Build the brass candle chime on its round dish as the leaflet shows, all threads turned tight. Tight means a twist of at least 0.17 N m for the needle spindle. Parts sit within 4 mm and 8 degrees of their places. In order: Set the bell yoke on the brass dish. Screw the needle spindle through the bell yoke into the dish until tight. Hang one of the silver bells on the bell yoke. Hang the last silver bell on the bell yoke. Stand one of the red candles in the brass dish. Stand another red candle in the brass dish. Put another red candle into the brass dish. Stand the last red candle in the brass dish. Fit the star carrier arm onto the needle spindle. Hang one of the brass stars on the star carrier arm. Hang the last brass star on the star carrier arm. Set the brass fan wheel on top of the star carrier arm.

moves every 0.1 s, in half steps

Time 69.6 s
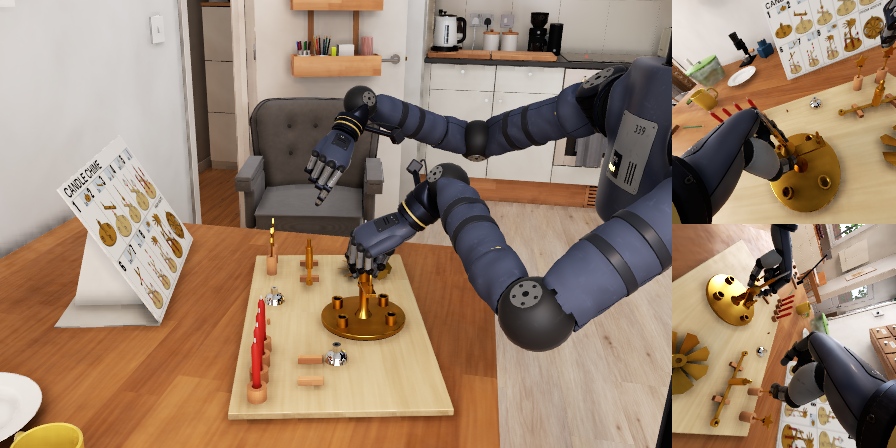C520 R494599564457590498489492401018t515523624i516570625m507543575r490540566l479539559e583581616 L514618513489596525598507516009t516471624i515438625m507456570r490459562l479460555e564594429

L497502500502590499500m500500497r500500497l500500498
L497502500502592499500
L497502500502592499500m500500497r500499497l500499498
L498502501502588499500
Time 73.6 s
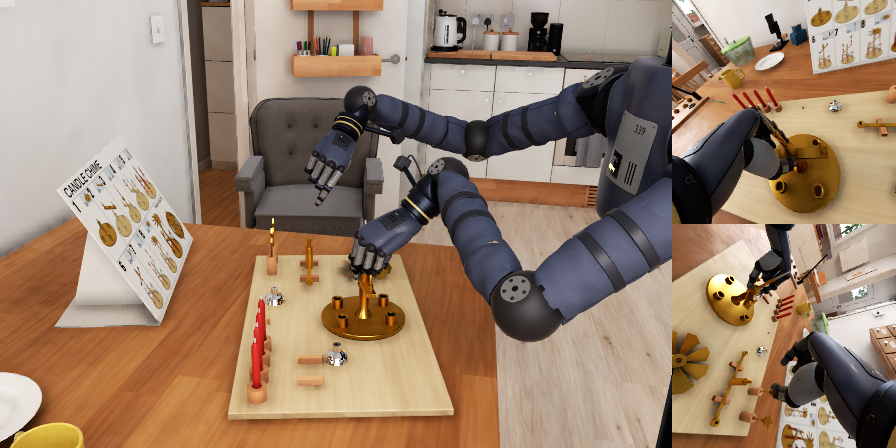C520 R494599564457590498489492401018t515523624i516570625m507543575r490540566l479539559e583581616 L514618513480596520585507552010t515472625i516437626m507456574r490460566l479461560e565597442

L500502500499518498500t502483495i502512495l501500497
L499500498500536500500m500500497r500500497
L496500498500560500500t501486496m500500497r500500497l501499497
L495500496500578500500i501513496m500500497r500500497e501476412
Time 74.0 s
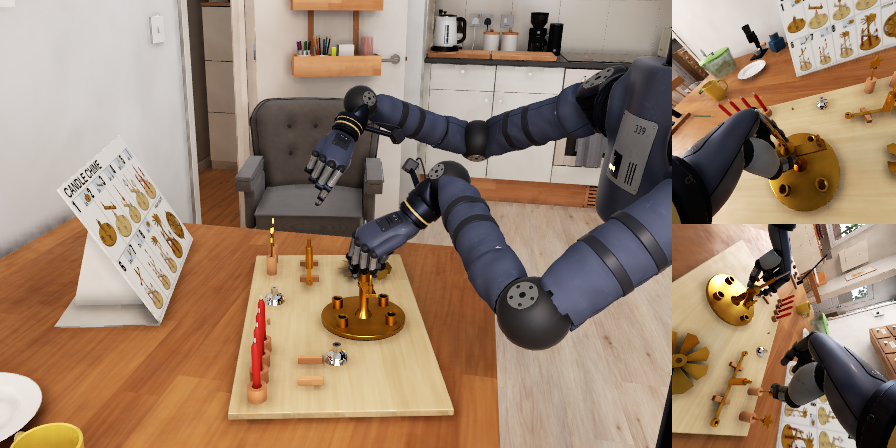C520 R494599564457590498489492401018t515523624i516570625m507543575r490540566l479539559e583581616 L515618514486596524596507528008t515470624i516437625m507456570r490460562l479461556e565596433

L495500496500588500500m500500497r500500497l500500498
L494502499500592500500m500500497r500500497l500500498
L496502501502592499500
L496502501502592499500m500500497r500499497l500499498
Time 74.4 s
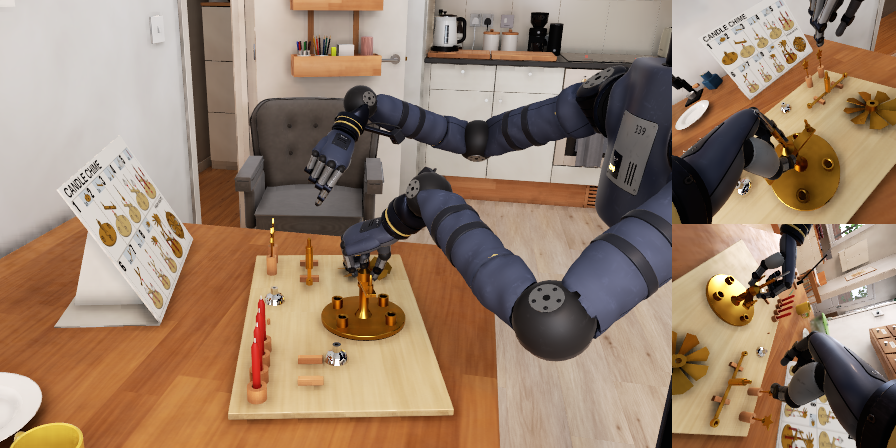C520 R494599564457590498489492401018t515523624i516570625m507543575r490540566l479539559e583581616 L514618514504596527593506463008t516469624i515437625m507456566r490460559l479460553e565589417

L496502501502588499500
L497502502502584499500
L497502502502584499500i502514496m500499498r499499499l500499499
L497502502500586500500
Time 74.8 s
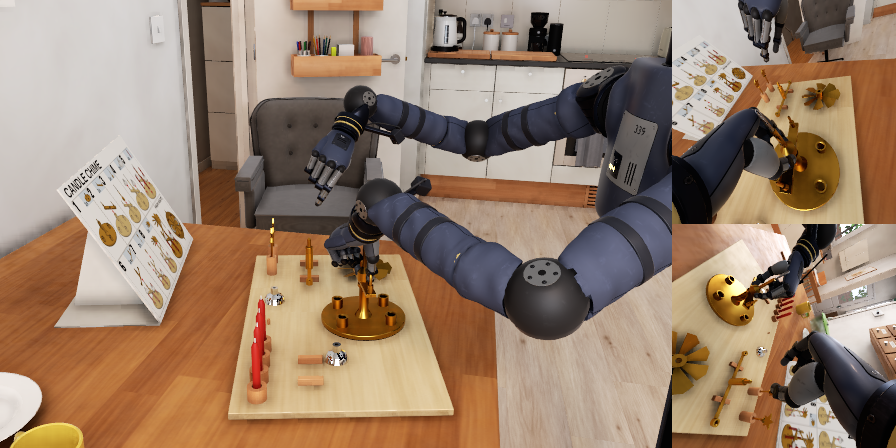C520 R494599564457590498489492401018t515523624i516570625m507543575r490540566l479539559e583581616 L514618514520596519552506415008t516469624i515436625m507456564r490459557l478459552e561582418

L498502504500588500500
L499500506500590500500r500498499
L501500504502582499500
L502500503502564499500
